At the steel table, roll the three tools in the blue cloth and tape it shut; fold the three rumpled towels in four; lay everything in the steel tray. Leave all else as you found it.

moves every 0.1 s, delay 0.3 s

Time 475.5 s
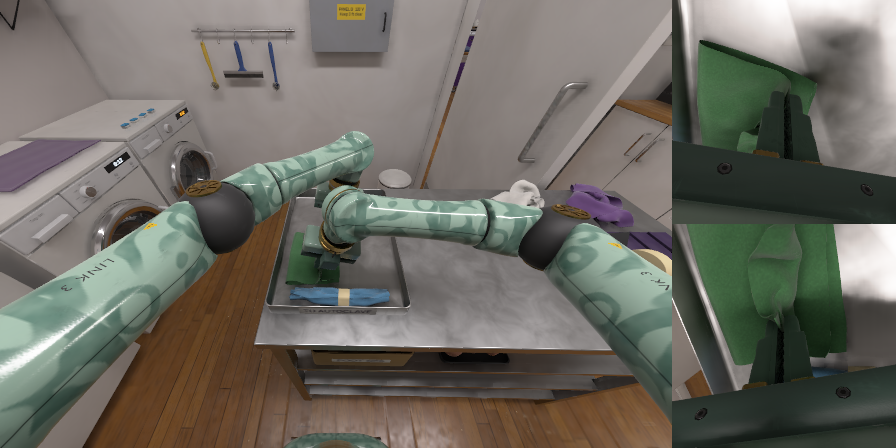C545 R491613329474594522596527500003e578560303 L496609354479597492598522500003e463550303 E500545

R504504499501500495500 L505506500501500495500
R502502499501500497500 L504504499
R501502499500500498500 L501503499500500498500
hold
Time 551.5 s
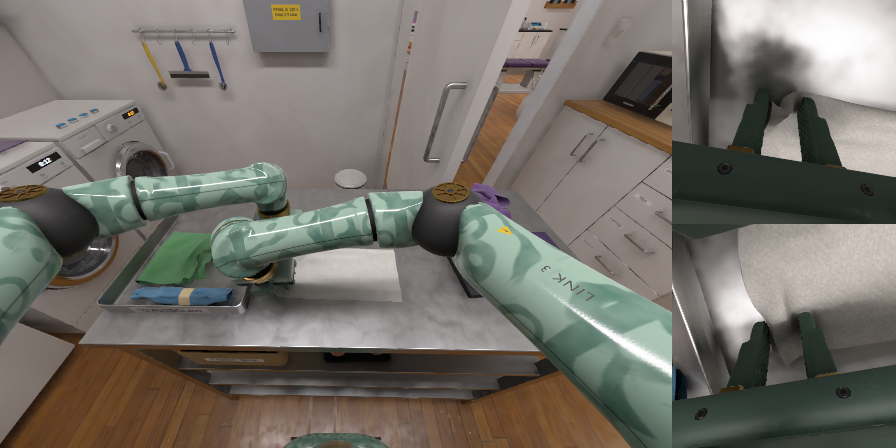C545 R468618319505596526600495500027e537550302 L468618343504600499600496500027e411550300 E500545

R503503500500500500496 L502503500500500500496
R503503500 L503503500
R504503500499500500492 L503503500500500500493
R504503500499500500492 L503503499500500501493
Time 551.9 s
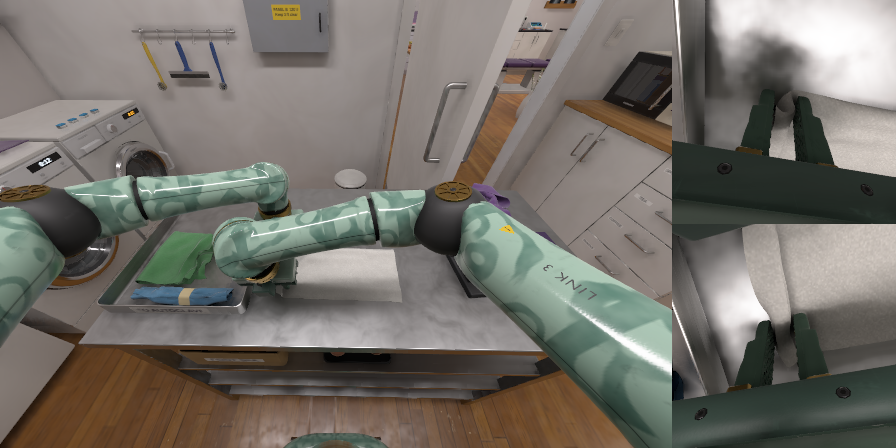C545 R469618319505596527600495500019e538550303 L469618343504600499600496500019e411550300 E500545

R504503500 L503503500
L503503500
R503503500
hold
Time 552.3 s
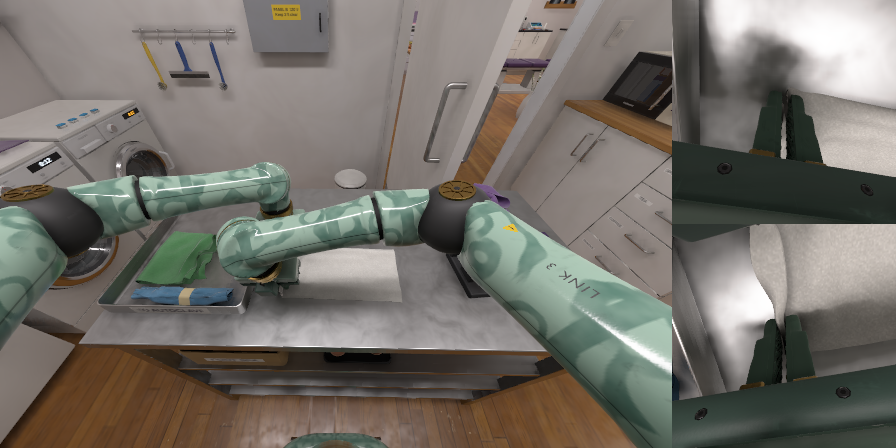C545 R470618319505596526600495500006e539550303 L470618343504600499600496500006e412550300 E500545

hold
hold
hold
hold
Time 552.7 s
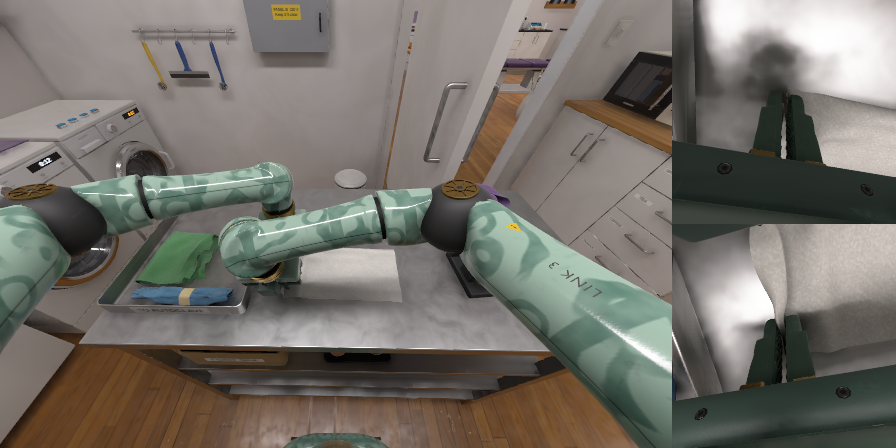C545 R471618319505596526600495500006e540550304 L471618343504600499600496500006e413550301 E500545

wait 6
R500500500 L500500500
hold
R500500500500500500495 L500500500500500500495
hold
hold
hold
R500500500500500500510 L500500500500500500510
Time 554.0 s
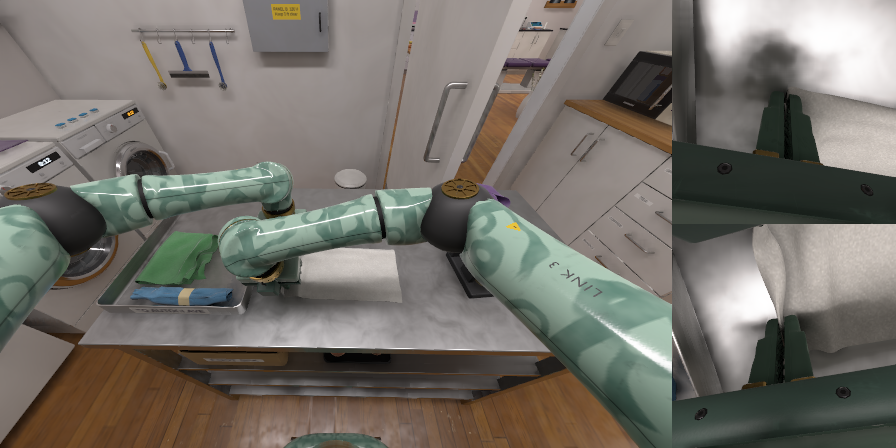C545 R471618319505596526600495500003e540549303 L471618343504600498600496500003e413550301 E500545

hold
hold
hold
hold
hold
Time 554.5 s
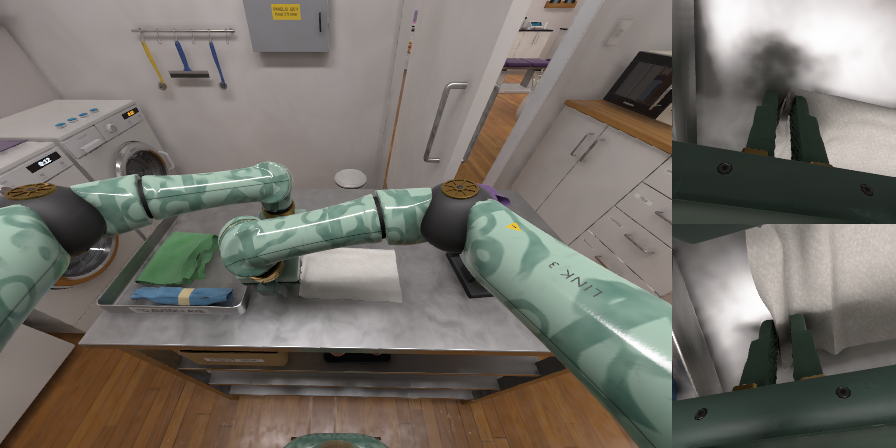C545 R471618319505596526600495500013e540550303 L471618343504600498600496500013e413550300 E500545

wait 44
R500500499500500500493 L500500500500500500494
R500500499500500500493 L500500500500500500494
hold
L500500499500500500495
hold
hold
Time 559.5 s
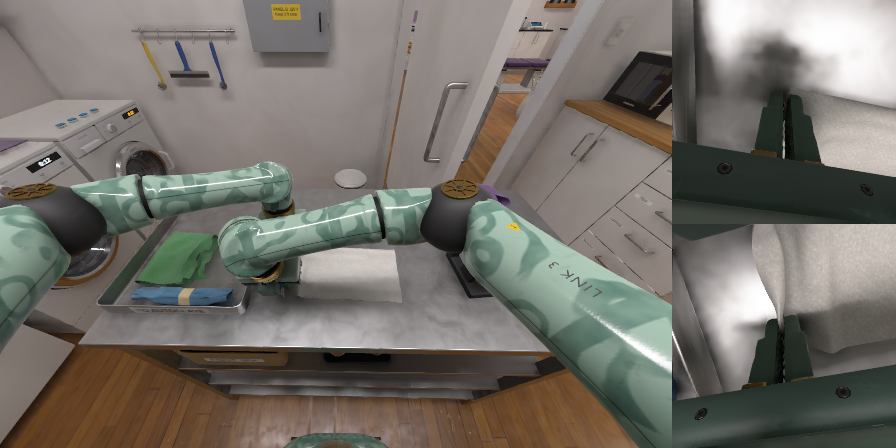C545 R471618319505596526600495500004e540550303 L471618343504600498600496500005e413550301 E500545

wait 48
R500500500500500500509
hold
hold
hold
hold
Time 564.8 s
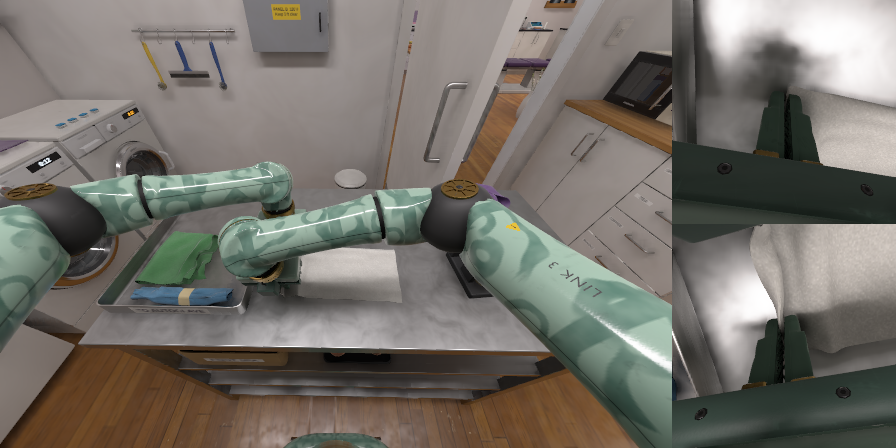C545 R471618319505596526600495500006e540549303 L471618343504600498600496500003e413550300 E500545

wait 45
R501500499500500500494
R501500499500500500494
R500500500500500500495
hold
hold
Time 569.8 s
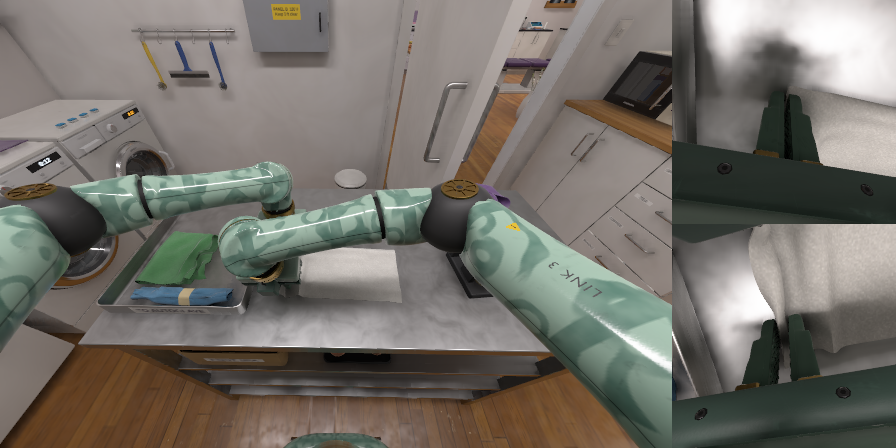C545 R471618319505596526600495500004e540550303 L471618343504600498600496500003e413550300 E500545

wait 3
R500500499
R501498499501500501500 L501498500501500501500
R502493499501500502500 L501493499
R502488498501500502500 L502487499502500502500
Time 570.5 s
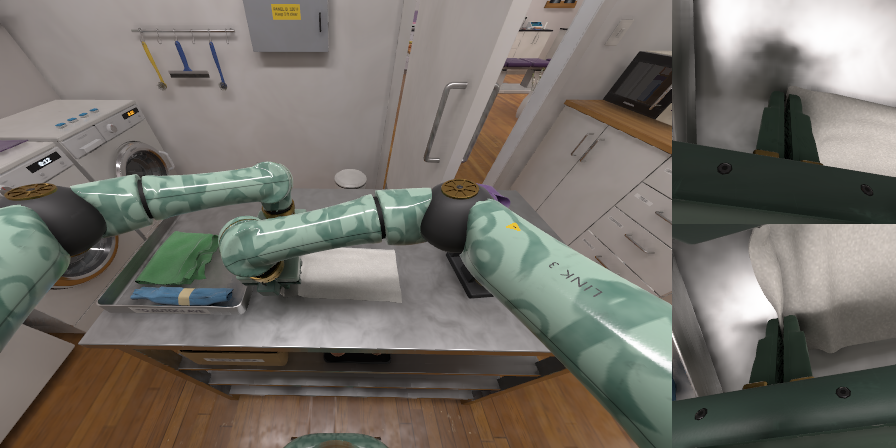C545 R471618319505596526600495500003e540549303 L471618343504600498600496500003e413550300 E500545

R502484498502500502500 L502483500503500502500
R503481499502500502500 L503480500503501502500
R503480499502500502500 L503480500503500502500
R503480500502500501500 L504480501503500501500
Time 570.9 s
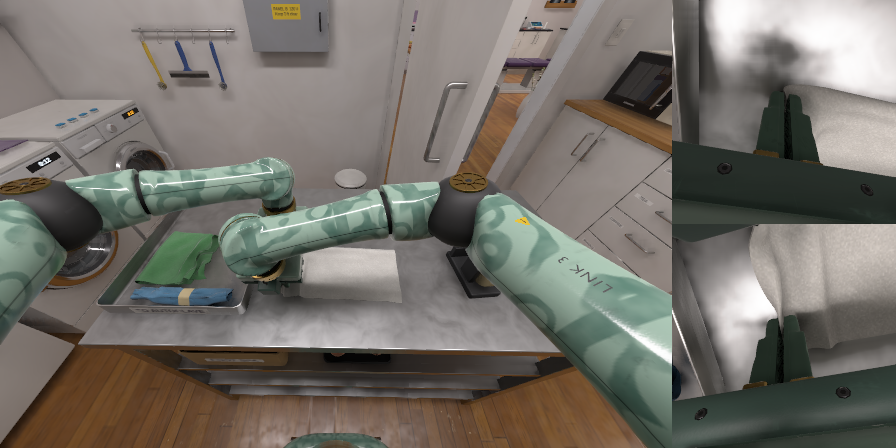C545 R472614318502596528600498500003e542548304 L471614342502600501600498500003e413548301 E500545

R504480501502500500500 L503480502502500500500
R503480501502500500500 L503480502502500500500
R503480501502500500500 L503480502502500500500
R504480501502500500500 L503480502502500500500
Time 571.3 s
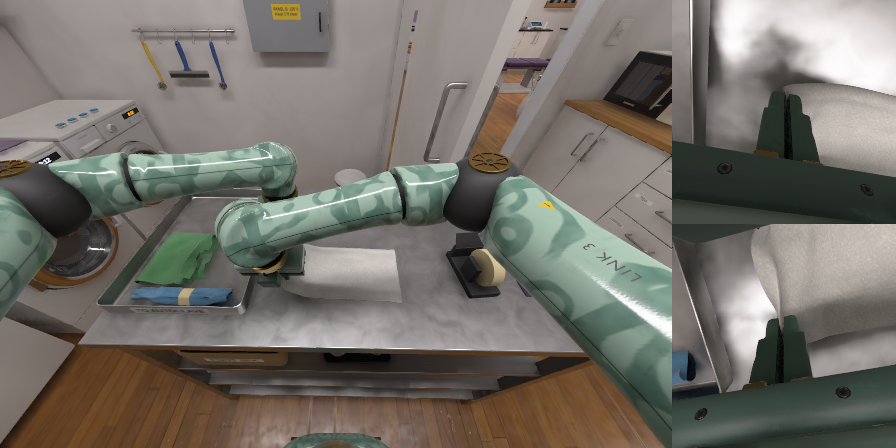C545 R473606318500595531600500500003e544542305 L473605343500600505600500500003e413542301 E500545

R504480501503500500500 L504479502503500500500
R503481501 L504480501
R503482501502500500500 L503482501502500501500
R503485501502500500500 L502485502502500500500
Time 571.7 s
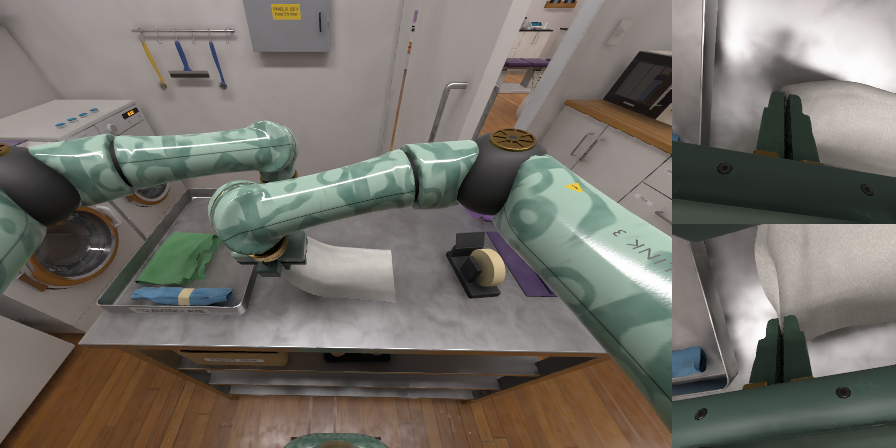C545 R475597319500594534600500500003e546535305 L474597344501600509600499500003e413537301 E500545

R502490500 L502489501
R501493500501500500500 L501494500501500500500
L500497500
hold
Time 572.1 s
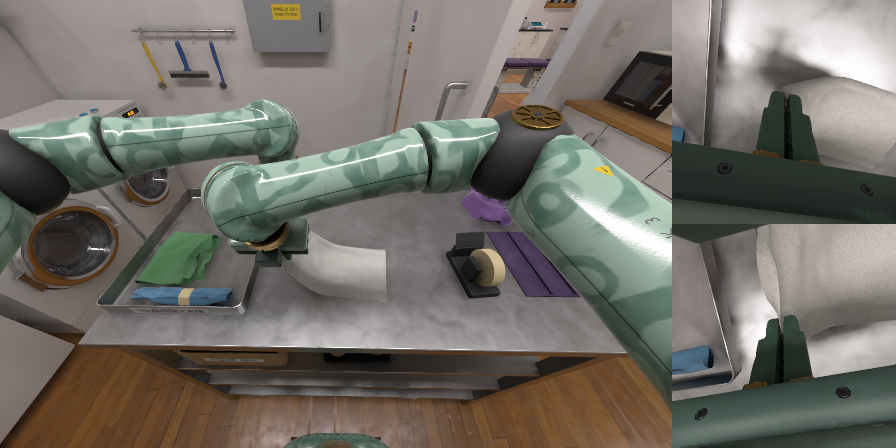C545 R476590320499593537600501500003e548529305 L475589345501599512600499500003e414533301 E500545

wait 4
R500499499 L500499500
R501497500 L502497500
R503494501 L504494501
R506490502501500500500e505496500 L506490502501500501500
